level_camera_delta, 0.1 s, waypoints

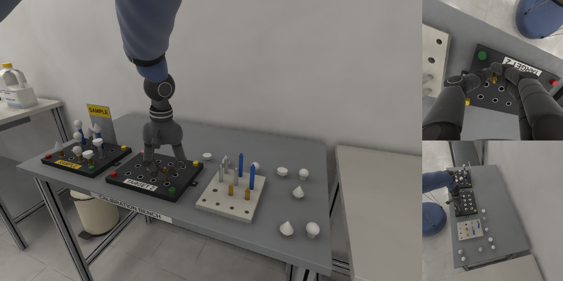R -148 392 567, -6 100 2, -99 -7 8, 0, tips 0 -11 175, 15 5 176, -15 16 178. Base. Camera 462, -1 45 89, 100 2 0

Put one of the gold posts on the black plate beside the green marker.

R500505499500501500500t500504499i500500500m500491497 B500500500
